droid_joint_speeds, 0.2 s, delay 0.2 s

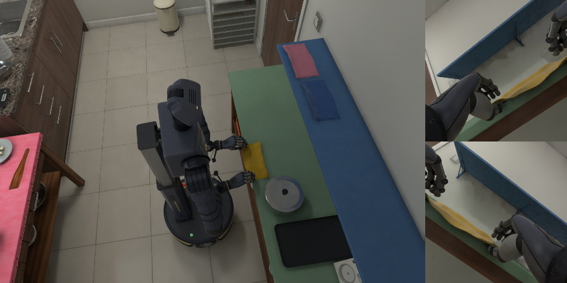R joints 4 25 -84 82 -98 -81 123, 361 -60 794, 88 8 -47, 47 8 88, 19, tips 16 30 124, 21 63 125, 4 66 125, -12 62 122, -28 64 109. L joints 8 38 -86 86 -99 -79 134, 371 139 794, 87 -16 -47, -45 12 -88, 16, tips 16 -34 123, 21 -65 124, 4 -65 124, -12 -63 121, -28 -65 109. Torso joints 782. Base. Camera 100 -701 2378, 5 50 -86, 98 -19 -6

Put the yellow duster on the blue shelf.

[0.00, 0.00, 0.00, 0.01, 0.00, 0.00, -0.02, 1.00, 0.000, 0.000, 0.000, 0.000, 0.000, 0.000, 0.000, 0.000, 0.000, 0.000, 0.000, 0.000, -0.002, -0.008, 0.000, 0.00, 0.02, 0.00, 0.02, 0.00, 0.00, 0.00, 1.00, 0.003, -0.009, -0.003, 0.000, 0.008, -0.004, 0.000, 0.012, 0.000, 0.000, 0.006, 0.000, -0.001, 0.010, 0.000, 0.000, 0.000, 0.000, 0.00]
